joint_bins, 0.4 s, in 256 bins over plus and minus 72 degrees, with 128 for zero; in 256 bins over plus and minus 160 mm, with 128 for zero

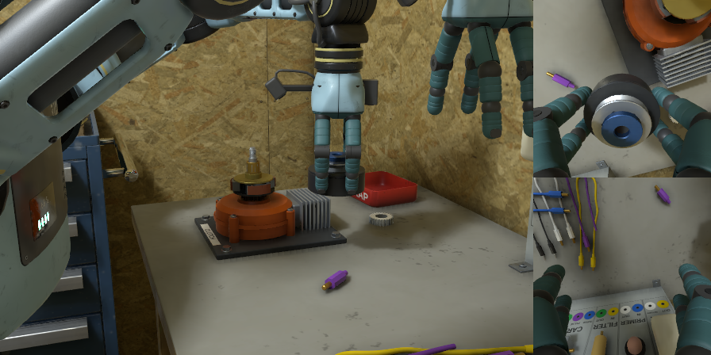R joints 132 0 -128 44 -36 99 124, 545 -61 217, 0 0 -100, 0 100 0, 112, tips 19 -66 131, 19 66 131, -19 66 131, -19 -66 131. L joints 124 38 -109 101 -63 89 136, 452 141 106, -1 0 -100, 20 98 0, 58, tips 19 37 130, 19 -37 131, -19 -38 131, -19 37 131. Torso joints 561. Base. Camera 279 -624 313, 10 96 -26, 99 -11 -2

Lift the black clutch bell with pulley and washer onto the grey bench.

128 128 128 128 128 128 128 255 128 128 128 128 128 128 128 128 128 128 128 128 116 112 123 110 124 118 124 98 128 128 128 128 128 128 128 128 128 128 128 128 127 128 128 128
